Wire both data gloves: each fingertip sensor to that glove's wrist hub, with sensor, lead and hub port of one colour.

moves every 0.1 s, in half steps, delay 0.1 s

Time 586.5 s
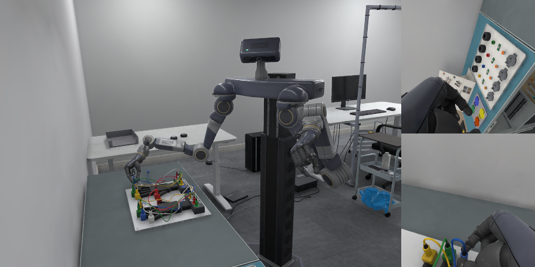C514 R404649607519582447406500466000t516535624i517557625m507545563r490543556l478542551e493626647 L586591477524577440593500537011t515472624i515434626m506457574r490460566l478461560e631616529

R503500500501500501500t504515495
hold
hold
R500500500
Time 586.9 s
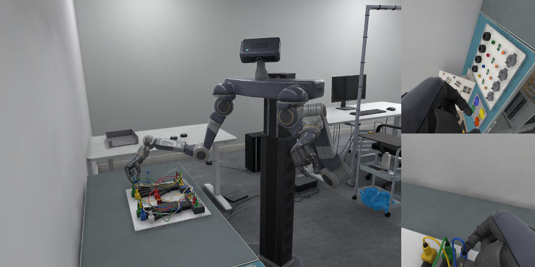C514 R404650607519583448406500466000t517535624i517556625m507545563r490543556l478542551e493626646 L586591477524577440593500537011t515472624i515434626m506457574r490460566l478461560e631616529

Rt499510497i501490497l500500499
Rt498506498i500494498
Rm500500501l501500500
R501496501500500506500r500500501l501500501
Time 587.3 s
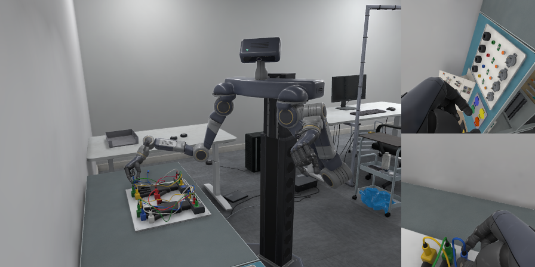C514 R404650606519583448406500466001t516535624i517557626m507545563r490543556l478542551e493626646 L586591477524577440593500537011t515472624i515434626m506457574r490460566l478461560e631616529

R501496501500500508500
R503498503500500506500
hold
hold
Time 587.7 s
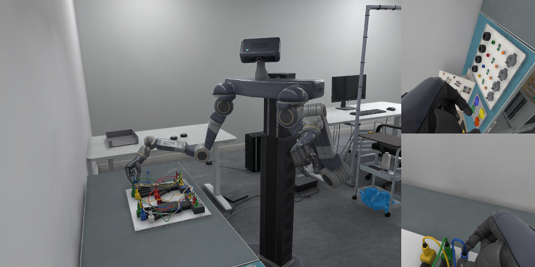C514 R404649607515584448406496466001t515535624i516557625m507545563r490543557l478542552e495627646 L586591477524577440593500537011t515472624i515434626m506457574r490460566l478461560e631616529

R500498500499500496500
R500498500497500494500
hold
hold
